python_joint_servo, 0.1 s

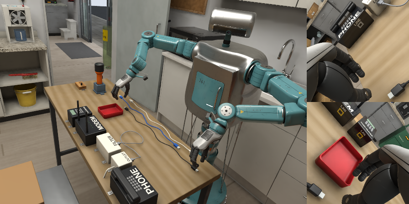R joints 105 67 -116 118 44 -57 66, 496 -323 929, 1 -11 -99, 100 1 1, 40, tips 15 19 124, 21 74 125, 4 74 126. L joints 97 68 -108 123 42 -63 70, 478 308 928, 1 10 -100, -100 -1 -1, 24, tips 15 -27 124, 21 -66 126, 4 -66 125. Torso joints 308. Base. Camera 1059 716 1520, -55 -70 -46, -82 57 10
right.servo_j([1.824, 1.170, -2.021, 2.067, 0.776, -0.997, 1.158])
right.gripper.move(0.040)
right.move_thumb(0.015, 0.019, 0.124)
right.move_index(0.021, 0.074, 0.125)
right.move_middle(0.004, 0.074, 0.126)
left.servo_j([1.698, 1.189, -1.882, 2.154, 0.728, -1.099, 1.213])
left.gripper.move(0.024)
left.move_thumb(0.015, -0.027, 0.124)
left.move_index(0.021, -0.066, 0.126)
left.move_middle(0.004, -0.066, 0.125)
torso.move(0.308)
base.move(0.000, 0.000, 0.000)

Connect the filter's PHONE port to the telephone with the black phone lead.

right.servo_j([1.821, 1.161, -2.021, 2.053, 0.782, -0.991, 1.154])
right.move_index(0.021, 0.075, 0.125)
right.move_middle(0.004, 0.075, 0.125)
left.servo_j([1.696, 1.181, -1.882, 2.140, 0.733, -1.094, 1.209])
left.move_middle(0.005, -0.066, 0.126)
base.move(-0.023, 0.001, 0.000)
